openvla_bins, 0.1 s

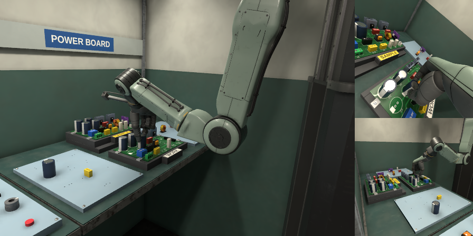R -143 73 920, -4 96 27, 31 -25 92, 11, tips 20 39 147, 20 84 149, 8 54 76, -13 52 67. Camera 370, 4 -97 -24

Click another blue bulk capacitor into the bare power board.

128 130 128 128 128 128 0 128 128 128 128 128 128 128 128 128 128 128 128
